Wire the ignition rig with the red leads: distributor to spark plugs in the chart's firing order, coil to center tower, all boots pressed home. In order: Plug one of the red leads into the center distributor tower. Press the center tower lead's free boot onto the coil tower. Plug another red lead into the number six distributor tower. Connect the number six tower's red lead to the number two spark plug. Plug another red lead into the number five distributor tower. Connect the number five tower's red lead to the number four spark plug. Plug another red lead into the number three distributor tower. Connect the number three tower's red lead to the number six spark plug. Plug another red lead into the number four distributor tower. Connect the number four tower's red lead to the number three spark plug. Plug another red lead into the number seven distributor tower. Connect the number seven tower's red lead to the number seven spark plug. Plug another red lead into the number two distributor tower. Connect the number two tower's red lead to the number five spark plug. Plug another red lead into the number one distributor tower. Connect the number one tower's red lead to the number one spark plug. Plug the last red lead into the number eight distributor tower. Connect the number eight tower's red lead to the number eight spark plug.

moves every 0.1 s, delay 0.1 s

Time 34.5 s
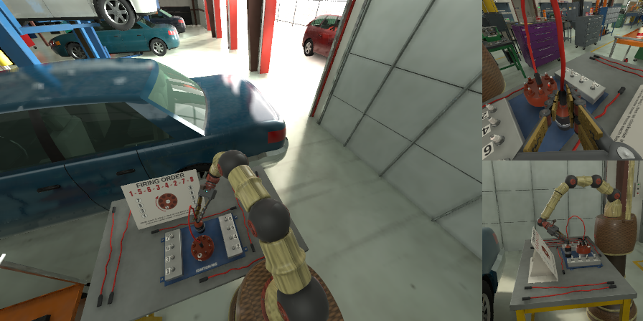C545 R437715349466545417408500538017e492603345

hold
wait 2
R501502499
R501504499
R501507499
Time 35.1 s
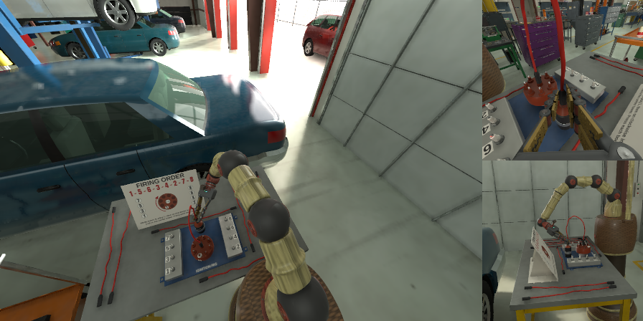C545 R437716349466545417408501538017e491604345

R500508498
R500509498
R500510498
hold
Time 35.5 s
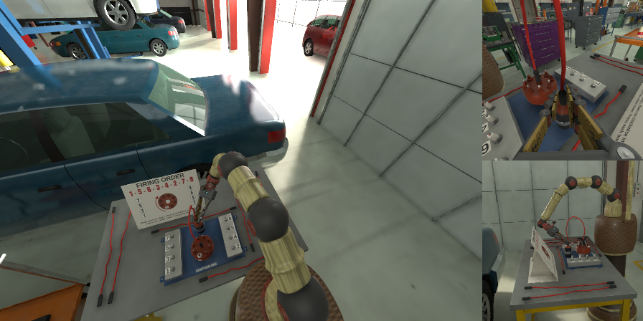C545 R437718350466544417408501538017e490607346

hold
R501502499
R502498499
R502497499
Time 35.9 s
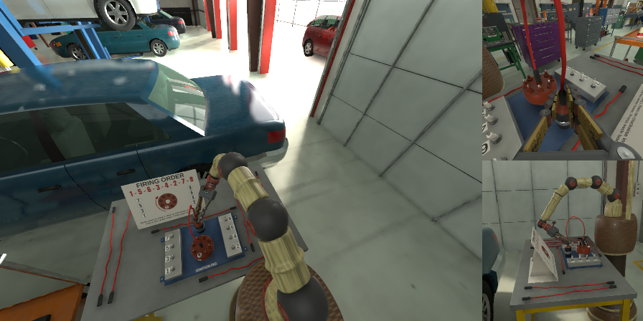C545 R436718350466544417408500538017e490607347

hold
hold
hold
hold
